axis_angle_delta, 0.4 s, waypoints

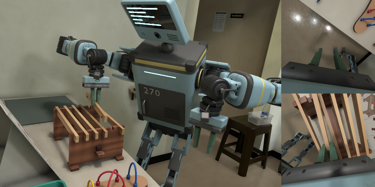R 411 -191 196, 9 9 -99, 79 -61 2, 11. L 483 314 181, 0 -1 -100, -20 -98 1, 39. Base. Camera 1231 426 546, -87 -42 -27, -46 88 10

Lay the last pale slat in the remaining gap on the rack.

right position: 0.7 3.1 -1.6; rotation: 0.13 0.07 0.99 6.7; gripper: 0.0
left position: 0.0 0.0 0.0
base: 0.0 0.0 0.0
